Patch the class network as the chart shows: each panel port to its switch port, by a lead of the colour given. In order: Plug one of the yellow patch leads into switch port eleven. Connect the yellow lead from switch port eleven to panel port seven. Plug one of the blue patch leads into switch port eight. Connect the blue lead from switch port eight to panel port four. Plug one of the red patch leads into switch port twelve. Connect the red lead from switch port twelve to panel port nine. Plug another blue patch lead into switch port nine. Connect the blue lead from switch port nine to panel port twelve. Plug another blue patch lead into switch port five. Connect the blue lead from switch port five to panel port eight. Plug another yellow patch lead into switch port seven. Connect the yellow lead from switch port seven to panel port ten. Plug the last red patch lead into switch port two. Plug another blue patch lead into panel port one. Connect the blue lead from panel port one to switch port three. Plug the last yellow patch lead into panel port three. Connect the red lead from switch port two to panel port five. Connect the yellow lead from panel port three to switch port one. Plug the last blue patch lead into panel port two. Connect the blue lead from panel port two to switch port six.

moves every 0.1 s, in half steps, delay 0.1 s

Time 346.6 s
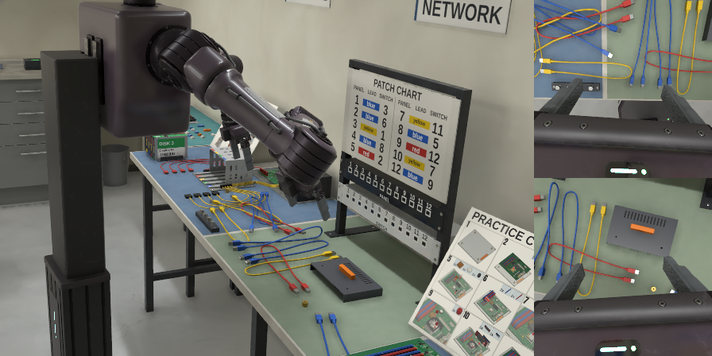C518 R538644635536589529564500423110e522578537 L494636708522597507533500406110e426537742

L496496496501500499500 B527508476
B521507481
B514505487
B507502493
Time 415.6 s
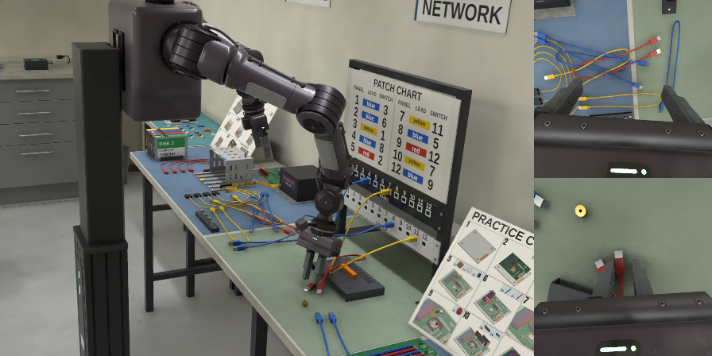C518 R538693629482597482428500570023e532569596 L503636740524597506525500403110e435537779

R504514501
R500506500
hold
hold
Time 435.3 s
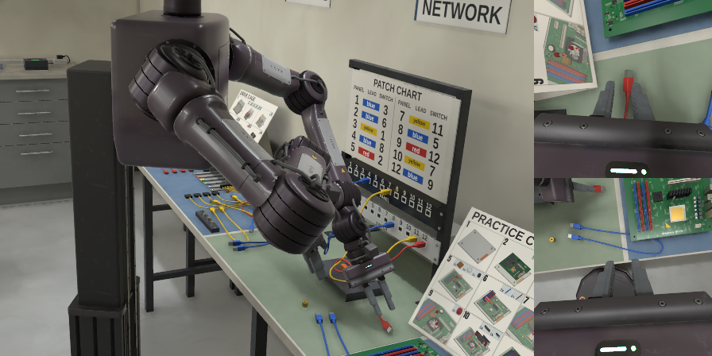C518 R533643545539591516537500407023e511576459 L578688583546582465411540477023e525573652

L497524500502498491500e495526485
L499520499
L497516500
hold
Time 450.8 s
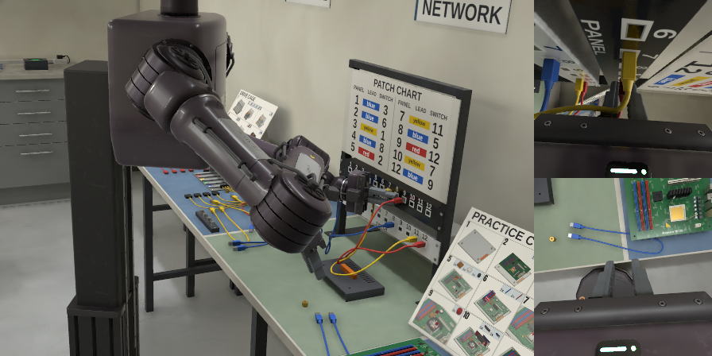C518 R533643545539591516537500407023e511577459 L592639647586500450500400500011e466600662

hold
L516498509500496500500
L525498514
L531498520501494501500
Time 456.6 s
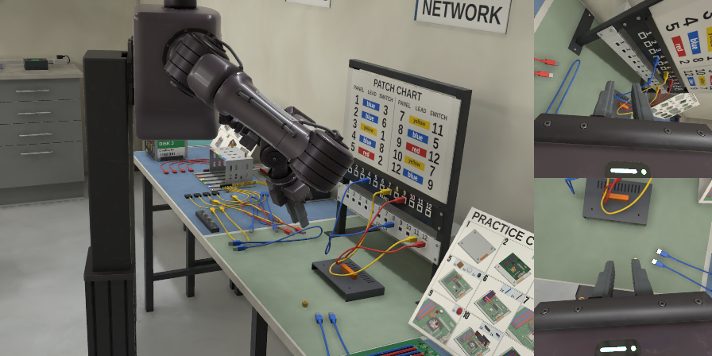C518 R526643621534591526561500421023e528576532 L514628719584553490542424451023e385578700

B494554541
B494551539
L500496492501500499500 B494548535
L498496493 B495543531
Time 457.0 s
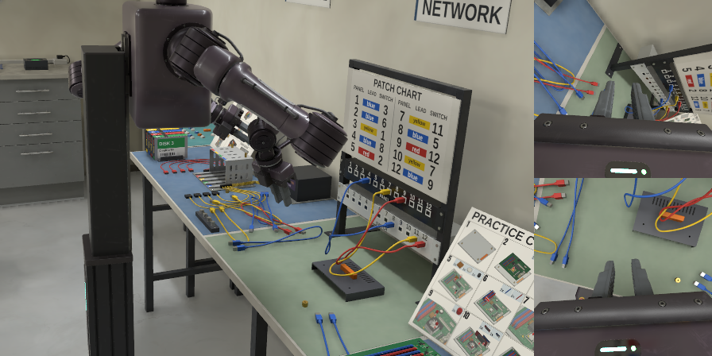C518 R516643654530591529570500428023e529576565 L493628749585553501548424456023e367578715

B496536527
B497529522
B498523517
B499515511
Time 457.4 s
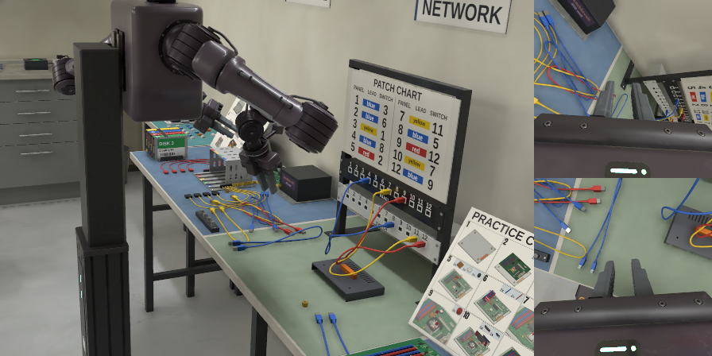C518 R508643672528591531575500434023e527576585 L478628766585552507550424459023e355579722

B500507505
hold
hold
hold
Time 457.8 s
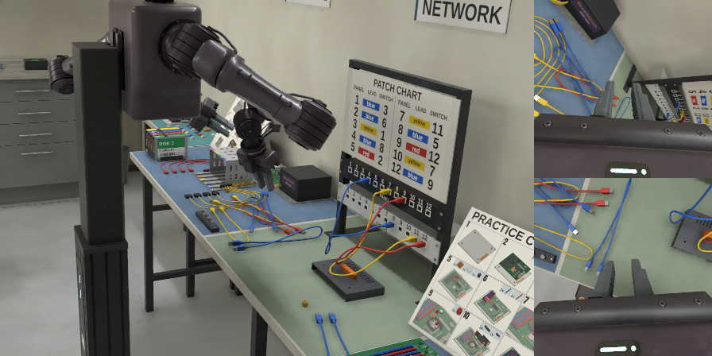C518 R507643674528591532575500434023e527576587 L477628767585553508551424460023e354579723

hold
hold
hold
hold
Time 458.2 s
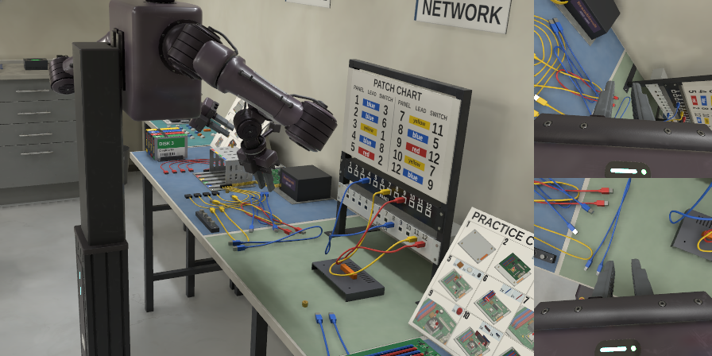C518 R507643674528591532575500434023e527576588 L476628768585553508551424460023e354579724

hold
R511508467501492499500 L512498481503510506500e512512514
R525518437506484497500 L524498468508520510500e522522526
R534522418507480495500 L532498459510526512500e534532534
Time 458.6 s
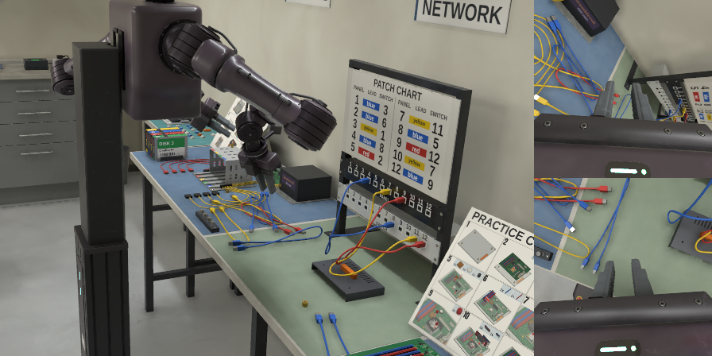C518 R510646668527590534579500439023e524572574 L479628765583555503550427454023e356581726

R538522410507476495500 L538498453511530515500e539528549
R543522409510474495500 L539498454512530514500e538510568
R543522409510474495500 L539500457512532514500
R543524409510474495500 L538500456512532514500
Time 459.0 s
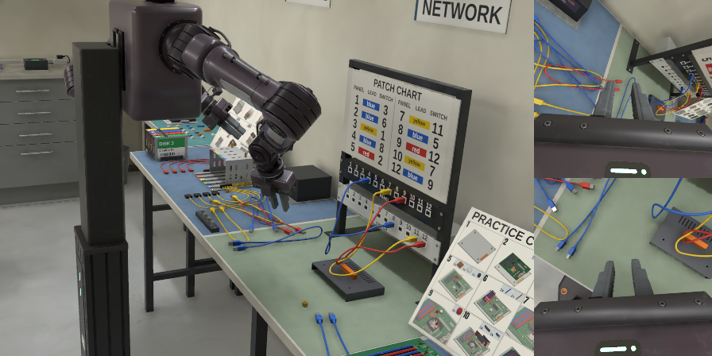C518 R519651648522587544589500454023e510557548 L488628754576564489544437436023e364584740

R541526408510476495500 L538498456513530512500
R542526406510476495500 L539498454515530511500
R541526405508476497500 L539498452515532511500
R540524406508476497500 L540498453516532509500
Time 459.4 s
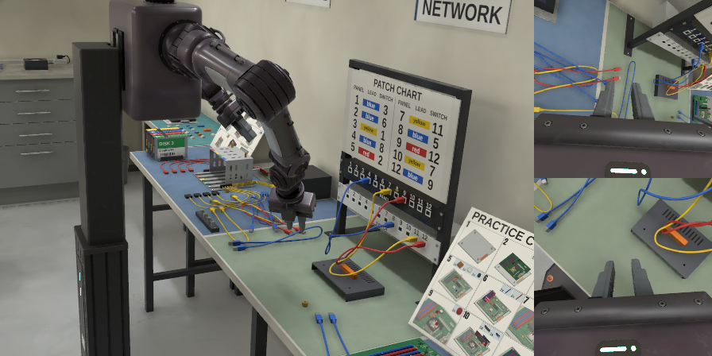C518 R529657628516583553596500472023e499548538 L497628744566573479532448421023e377581757

R540524409510474498500 L538500456517530511500
R540526409508474500500 L536500457517530508500
R541526408508476500500 L536498457517530508500
R541524410508476500500 L538498453517530508500
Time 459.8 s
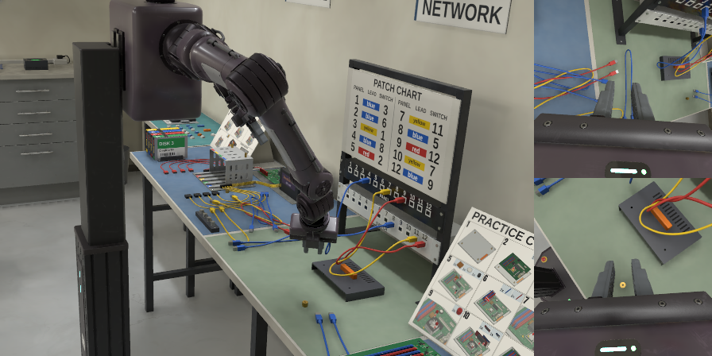C518 R539663607505579561600500491023e497547537 L506628735555580476516462409023e396582767

R540526412508476500500 L538496453517532505500e596528504
R537528418508478500500 L539498454519532503500e593518501
R531532425507480501500 L539498454519530503500e595504503
R522542452506486500500 L538498453517530502500e592492506
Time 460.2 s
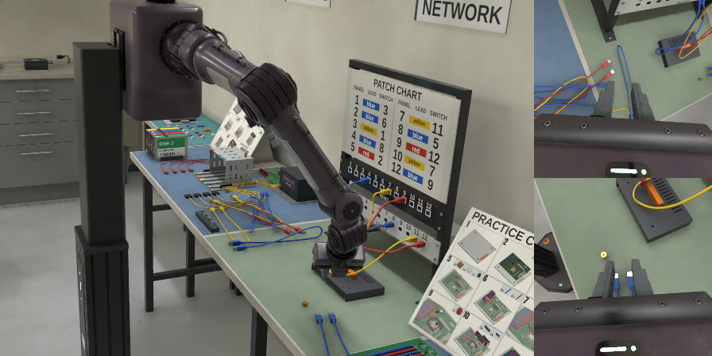C518 R548670589494575566600500509023e503553542 L516628724546585475494475403023e417585768

R512552478503492500500 L538498456518528501500e591484504
R501546496500496500500 L536498457518528501500e586480500
R497532503 L535498456518530501500e585474496
R496516504 L535498456518528498500e582470493
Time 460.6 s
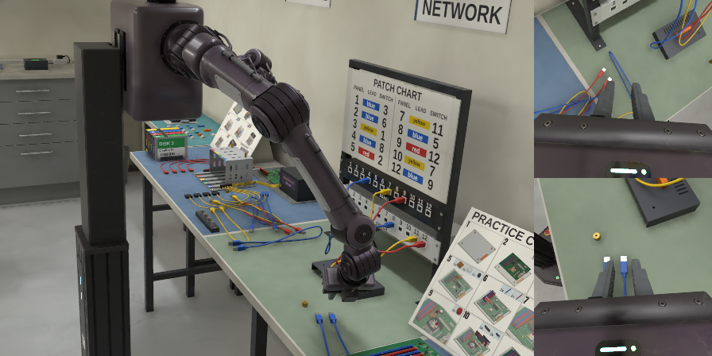C518 R550680586491574567599500513023e508561547 L525629714540589478472489405023e436581768

L533498457517526496500e573468491
L525498466513522498500e558474490
L516498479510514498500e538484491
L505498491504506498500e518492495
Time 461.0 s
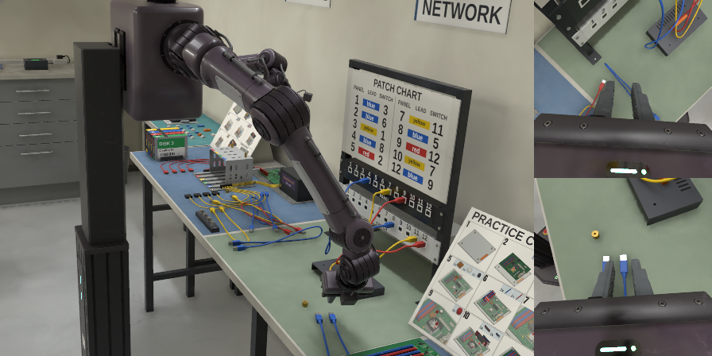C518 R550680586491574567599500513023e508562547 L531629707538591482457500410023e448575766

hold
hold
hold
hold
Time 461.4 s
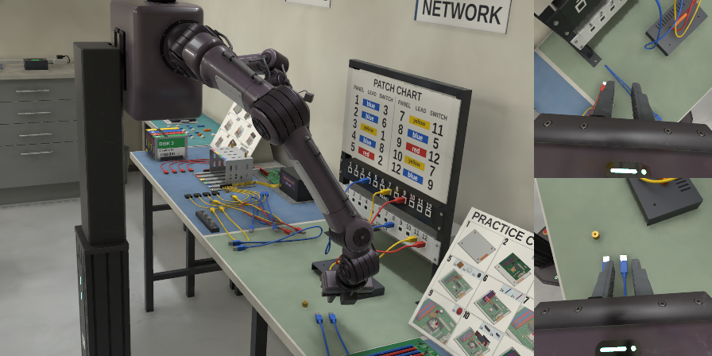C518 R549680586491574567599500513023e508562547 L531629707538591482456500410023e448575766

hold
L497500503
hold
hold
hold
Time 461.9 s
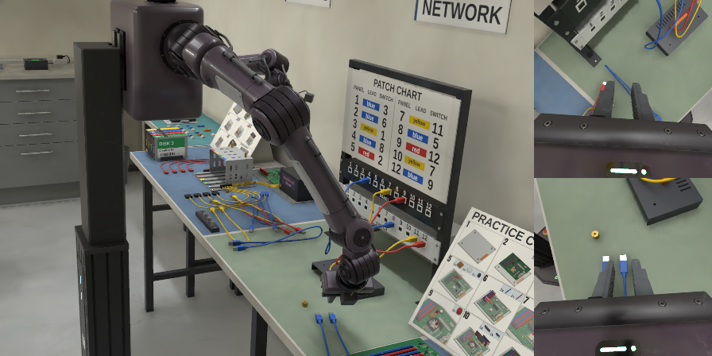C518 R549680586491574567599500513023e508562548 L532629707538591482456500410023e448575767

hold
R497516506
R498534511500502500500
R495542514500504500500
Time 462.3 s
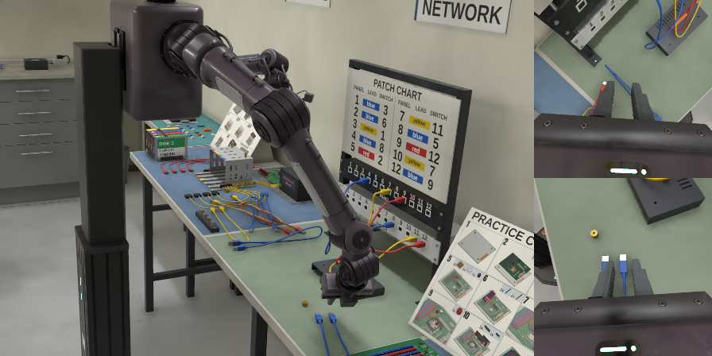C518 R549684587492574567599500512023e509565550 L531629707538591482456500410023e448575767

R495542512
R496538510
R497532506
R497524503
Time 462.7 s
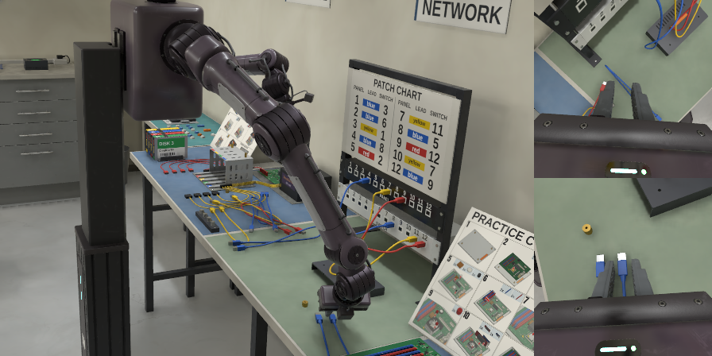C518 R549693589492574567599501511023e509573554 L532629707538591481456500410023e448575767

R497514503
hold
R499500501
R499498501500502500477
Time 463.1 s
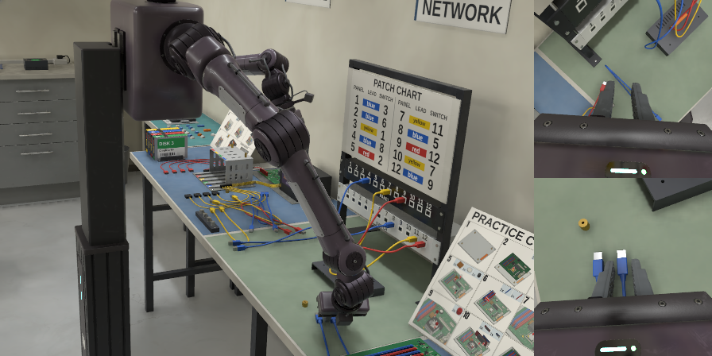C518 R549695590493574567599500511023e509575556 L531629707538591482456500410023e448575767

hold
R497498500
hold
hold
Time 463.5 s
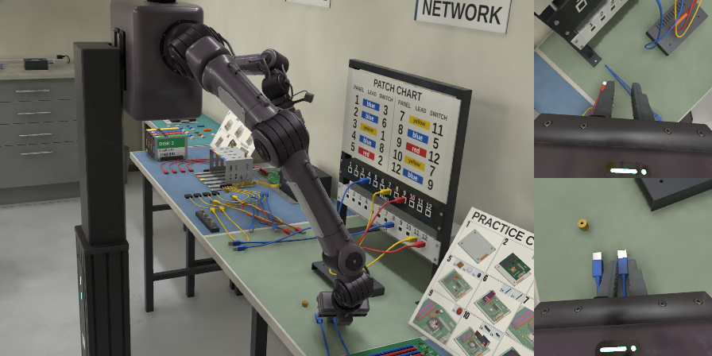C518 R549695590493574567599500510013e509575556 L531629707538591482456500410023e448575767

hold
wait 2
R497474500
R496448499
R494434495499504499500e495438461 L496498502
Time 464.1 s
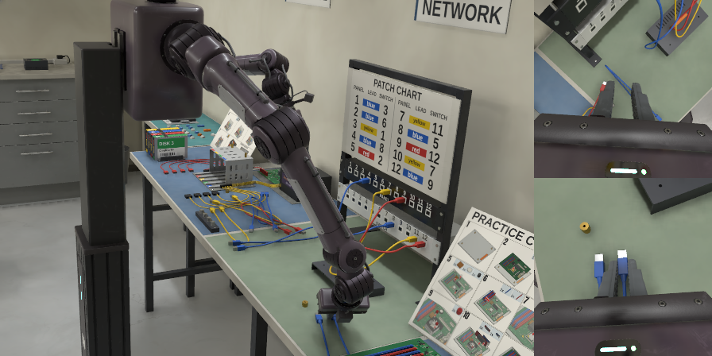C518 R549690589493574567600500510013e509570552 L532629707538591481456500410023e448575767

R487432491500512500500e487436458
R479436481501522501500e467440453
R473440473501528499500
R472442469501534499500
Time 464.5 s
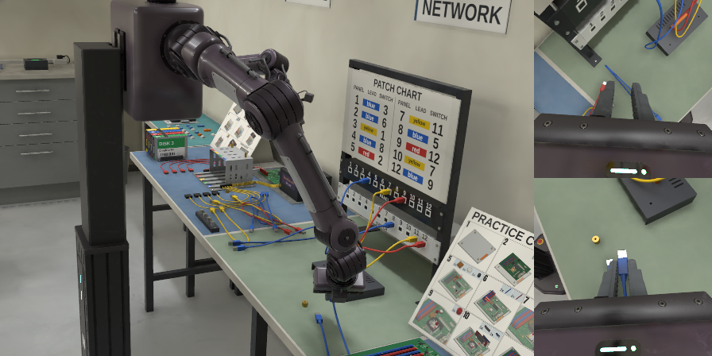C518 R545676585504574567600500495013e501555541 L531629707538591481456500410023e448575767

R472444469500536500500
R472444469500536500500
R472444469501536499500
R470446467501536499500
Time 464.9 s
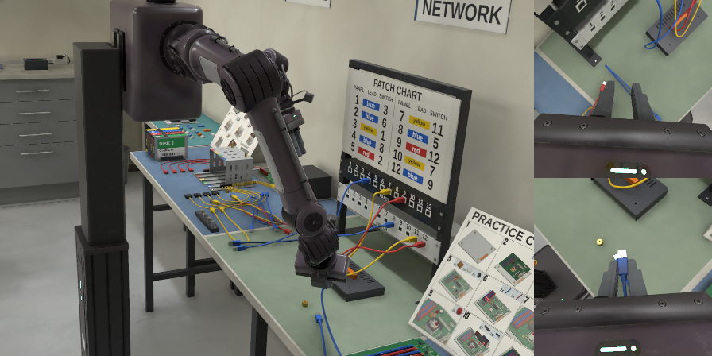C518 R540664578522575563594500467013e491540534 L531629707538591482456500410023e448575767

R470446467501536501500
R470446467501536501500
R470446467501536499500
R470446467500536497500
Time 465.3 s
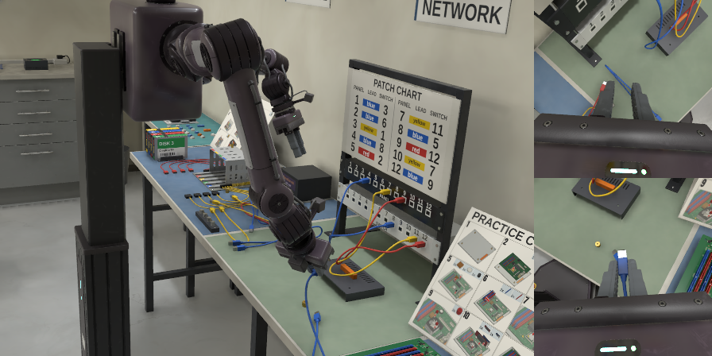C518 R534652570539574555581500442013e482527533 L531629707538591481456500410023e448575767

R472446469500534500500
R476448473500532500500
R486450479500530500500
R513458498500518500500
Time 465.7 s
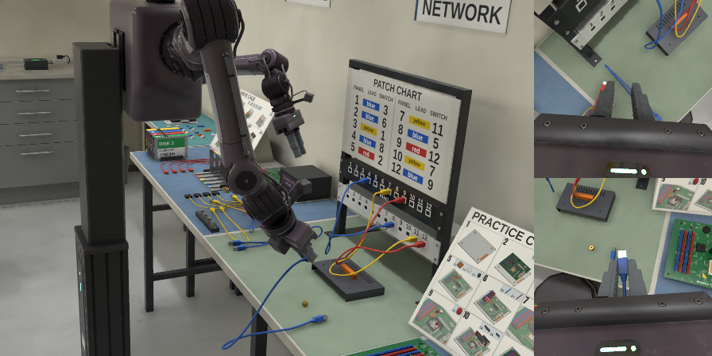C518 R529641564551574543564500423013e473515534 L531629707538591481456500410023e448575767

R540468518500506500500
R562476533500498500500
R570480536500494500500
R554484530500494500500
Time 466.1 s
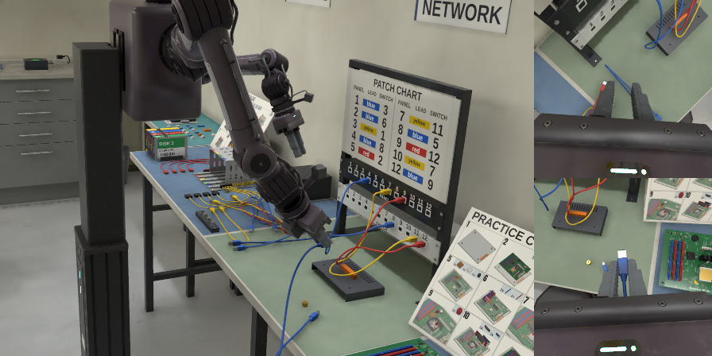C518 R542635569552574543563500423013e473515535 L532629707538591481456500410023e449575766

R532488521
R513492512
R502494504
hold
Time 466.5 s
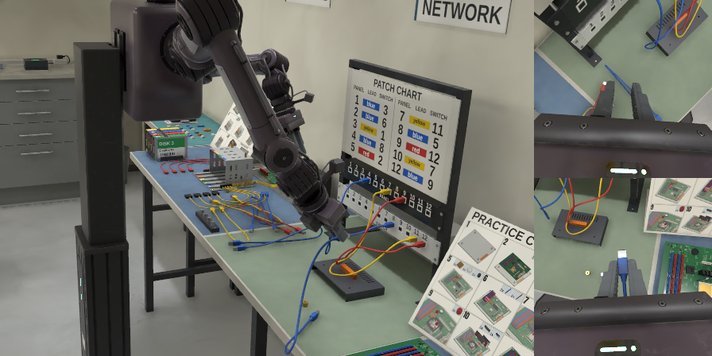C518 R547634572551574543564500423013e474516534 L531629707538591482456500410023e448575767

hold
R511470497500496500500
R525438493500494500500e473476505
R534416490500494500500
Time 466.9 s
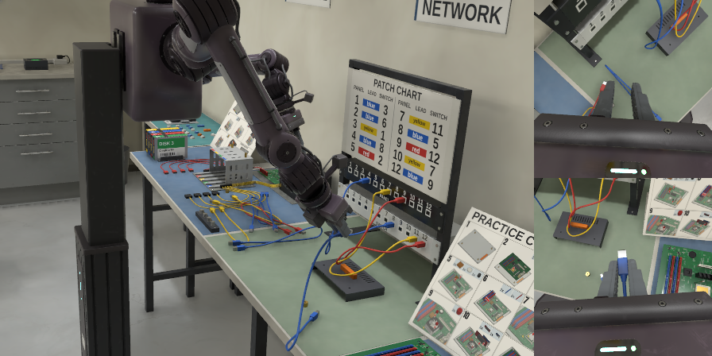C518 R550627571550574544566500425013e470513535 L532629707538591481456500410023e448575767

R539406490500492500500
R541402488500492500500
R541404488500492500500
R542404487500492500500
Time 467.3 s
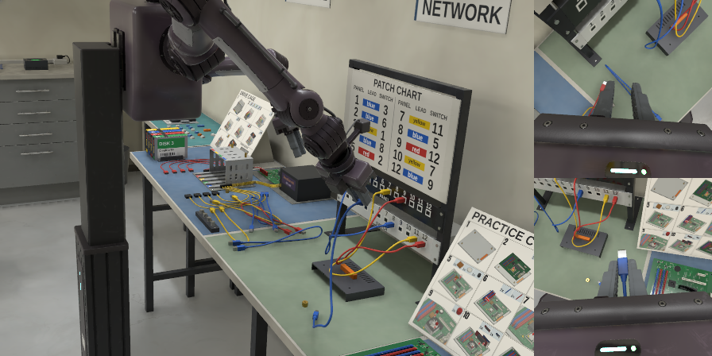C518 R559606569547574547570500429013e465506538 L531629707538591481456500410023e448575767

R541404488501492499500
R541404488501492499500
R541404488500492500500
R541404488500492500500
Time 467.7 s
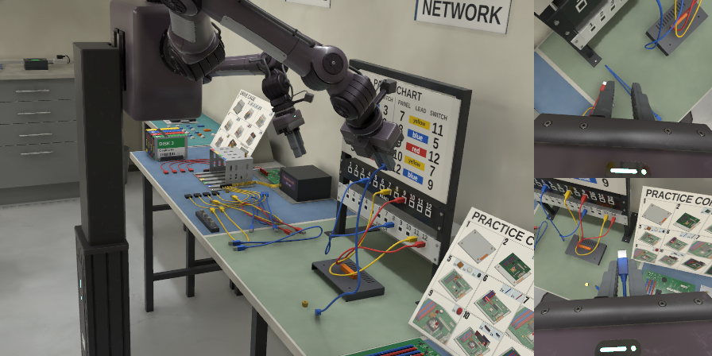C518 R569585566544574550574501433013e464502540 L531629707538591482456500410023e448575767

R541404491499492499500
R541406491499494499500
R536412490500494500500e532482516
R527430492500494500500e530484514
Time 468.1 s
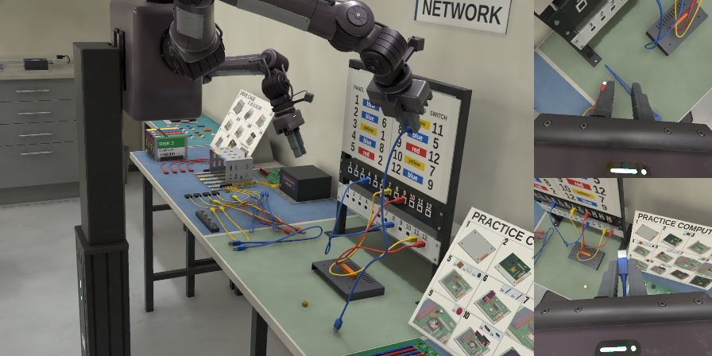C518 R578565563542574552578500437013e469498543 L531629707538591482456500410023e448575767

R517452496501496499500e523492507
R507476498
hold
hold
